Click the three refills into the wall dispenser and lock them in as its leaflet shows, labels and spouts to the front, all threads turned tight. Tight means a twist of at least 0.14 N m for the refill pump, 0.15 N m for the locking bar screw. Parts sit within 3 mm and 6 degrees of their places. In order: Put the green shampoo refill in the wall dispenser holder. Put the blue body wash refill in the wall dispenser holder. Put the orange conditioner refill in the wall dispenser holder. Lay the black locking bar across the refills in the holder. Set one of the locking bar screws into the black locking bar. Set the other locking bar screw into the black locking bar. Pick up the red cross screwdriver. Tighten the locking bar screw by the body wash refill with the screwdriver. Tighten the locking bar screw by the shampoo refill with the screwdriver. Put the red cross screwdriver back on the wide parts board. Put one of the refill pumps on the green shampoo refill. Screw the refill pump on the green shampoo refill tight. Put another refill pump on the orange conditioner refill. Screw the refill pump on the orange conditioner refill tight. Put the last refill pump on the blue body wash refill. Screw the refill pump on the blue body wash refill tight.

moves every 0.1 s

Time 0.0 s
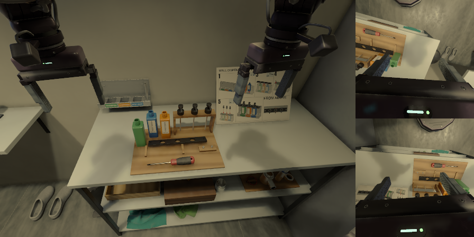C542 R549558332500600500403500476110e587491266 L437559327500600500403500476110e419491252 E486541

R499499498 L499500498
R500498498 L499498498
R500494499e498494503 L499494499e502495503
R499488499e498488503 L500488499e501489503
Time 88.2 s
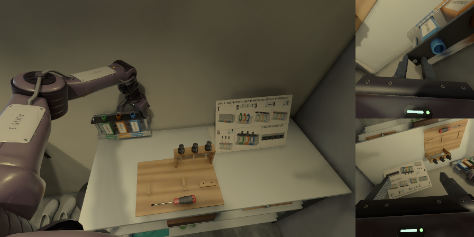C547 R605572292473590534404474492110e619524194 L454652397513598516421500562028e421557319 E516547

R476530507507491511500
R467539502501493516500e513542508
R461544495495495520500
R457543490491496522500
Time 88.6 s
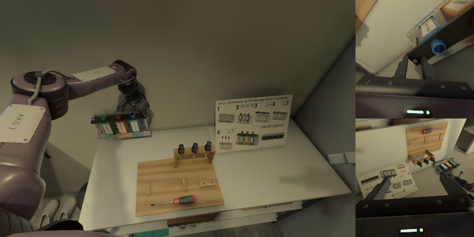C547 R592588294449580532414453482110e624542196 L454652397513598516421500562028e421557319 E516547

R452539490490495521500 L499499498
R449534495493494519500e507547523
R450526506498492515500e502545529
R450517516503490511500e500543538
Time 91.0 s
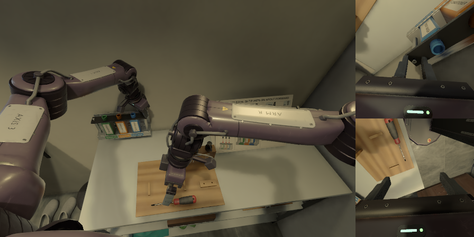C548 R491633298478596483493481402110e575551287 L455652396513598516421500562028e422557318 E516547

R507511504509491489500e475482506
R508509504508492490500e479487504
R508507505507493491500e479486502
R508506505506494492500e482489501 Le506501502
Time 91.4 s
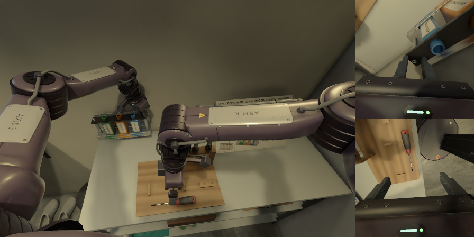C548 R494638301495600493504493400110e564543289 L455652396513598516421500562028e422557318 E516547

R507503505505495494500e487492501
R506502504504496495500e490494501
R505502502503497496500e490494500
R503501500502498498500e494498500
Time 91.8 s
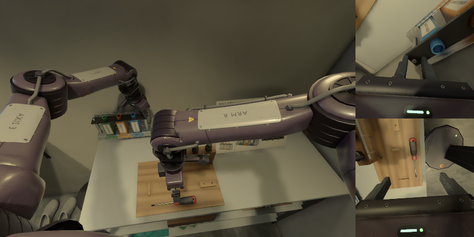C548 R496640303504600499510499401110e560541289 L455652396513598516421500562028e422556318 E516547

R502500499501500499500
hold
hold
hold
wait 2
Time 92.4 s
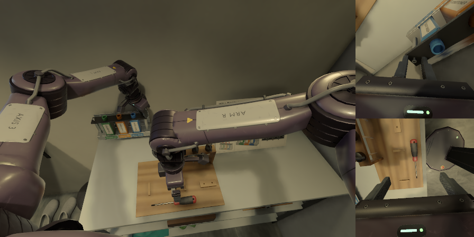C548 R496640303505600500510500401110e559541289 L455652396513598516421500562028e422556318 E516547

R501499497
R501499496
hold
hold
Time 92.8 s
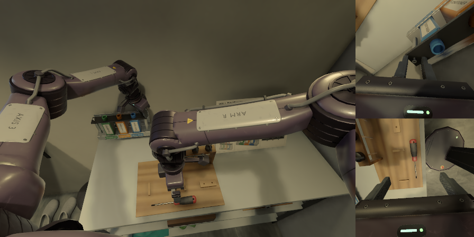C548 R497640303505600500510500401110e559541289 L455652396513598516421500562028e422556318 E516547

R501501499500500500460
R501511499500499500460
R500524499500499500460
R499538499
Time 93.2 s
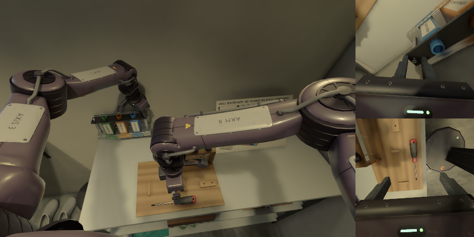C548 R496647303505600500511499401110e558544290 L455652396513598516421500562028e422556318 E516547

R499550499
R499557499501500501500e491542500
R499557499e496552496
R501550498501500500460e497549493
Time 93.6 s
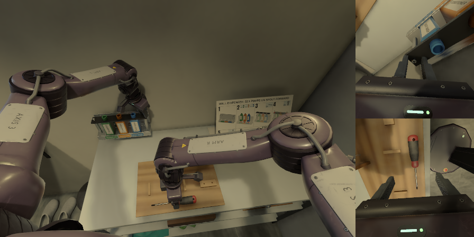C548 R496672303505600500511499401085e555562290 L455652396513598516421500562028e422556318 E516547

R502541498501500500460e497541491
R501528499501500500473e498530492
R501518499e500522493
R500508499e501514495
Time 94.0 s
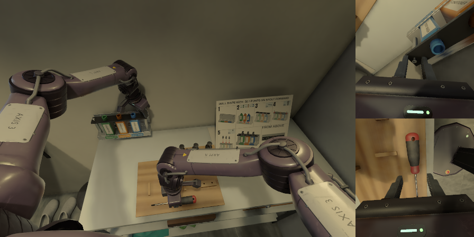C548 R496684303505600501511500401050e554576286 L455652396513598516421500562028e422556318 E516547

Re500504498
hold
R501499498
hold
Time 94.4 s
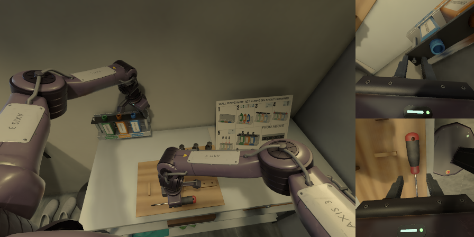C548 R496684303505600501511500401050e554578286 L455652396513598516421500562028e422556318 E516547

hold
hold
R501506499
R502514500500501499500
R502519499
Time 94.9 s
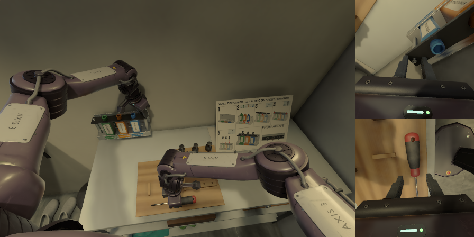C548 R496689303506600501510500401050e553579285 L455652396513598516421500562028e422556318 E516547

R502521500500500499500
R502519499e493518492
R502515499501500500460e496516493
R502511499501500500460
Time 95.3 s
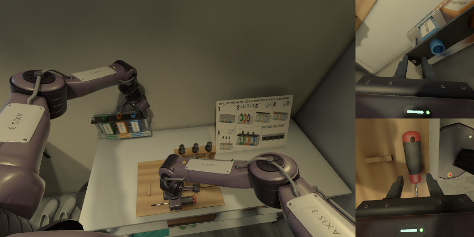C548 R497697303507600501510500401050e551586282 L455652396513598516421500562028e422556318 E516547

R501506499500500500460
R501503498
R501500499500500500460
R501499499501500500468
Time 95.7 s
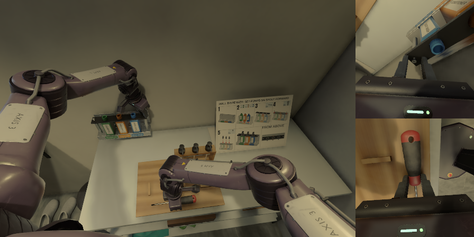C548 R497698303507600501511500401026e550587282 L455652396513598516421500562028e422556318 E516547

hold
hold
hold
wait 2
R501488498
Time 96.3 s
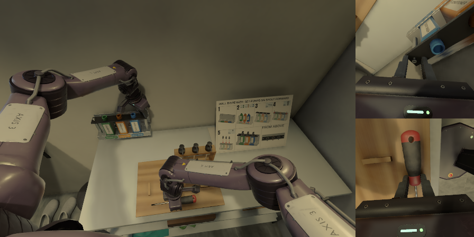C548 R497697303507600501511500401026e550587282 L455652396513598516421500562028e422556318 E516547

R502476499500498500500
R506467503502490498500
R510463507505480495500
R511468508507472494500
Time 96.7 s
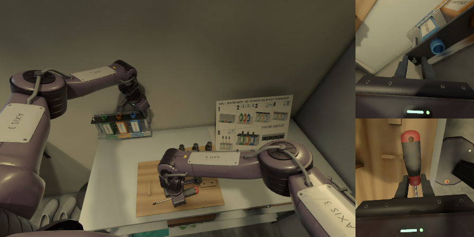C548 R500683306510599508532505405026e554578285 L455652396513598516421500562028e422556318 E516547

R510475508508468494500
R509479508510467495500
R508480508511467496500e510470507
R507480508511467498500e512469505
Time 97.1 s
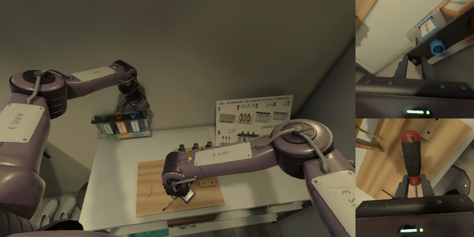C548 R504674310508595529575513435026e558566289 L455652396513598516421500562028e422556318 E516547

R506480507510466499500e518469503 L501497497
R506480507510466501500e523467500 L499488496
R505480507511466503500 L499477493500500500528
R504480506510466504500e545483491 L506470484499499499500
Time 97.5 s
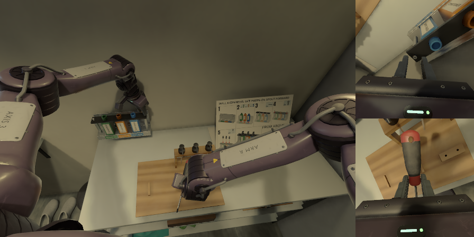C548 R505665313487590542596521484026e568551289 L455645394513598516421501562028e419553317 E516547

R504480505510466505500e557495484 L515469473496498497500
R505480504509467507500e559500478 L527472460488496493500
R505480504508466508500e556505473 L537477450481494489500
R504481504507466509500e551511470 L542481446476492486500
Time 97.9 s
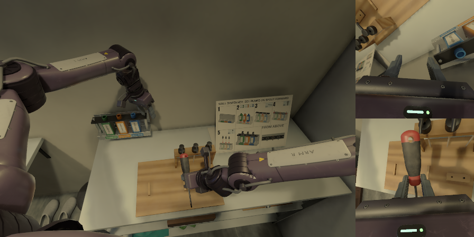C547 R507656316457581539588529536026e592550280 L467634377525597498418523553056e413549315 E516547

R504480504507466510500e541513470 L544482446472492485500e511497506
R505479504506467510500e532510474 L544483445470492486500e515491507
R507479503504468510500e517503484 L544484444469492488500e515497507
R510478503502473508500e508501491 L543487446470494490500e516505507
